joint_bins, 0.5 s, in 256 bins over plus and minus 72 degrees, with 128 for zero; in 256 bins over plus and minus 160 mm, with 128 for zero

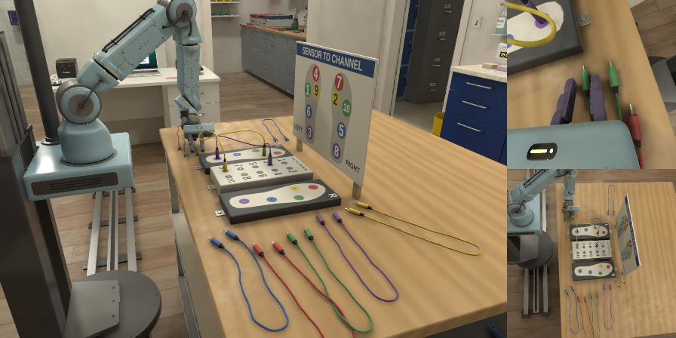R joints -11 48 14 132 -87 75 -18, 387 -12 21, -8 -80 -60, -100 9 0, 23. Torso joints 514. Base. Camera 205 -1212 480, 28 87 -41, 95 -31 0

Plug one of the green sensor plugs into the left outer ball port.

127 131 127 127 126 128 130 44 128 128 128 128
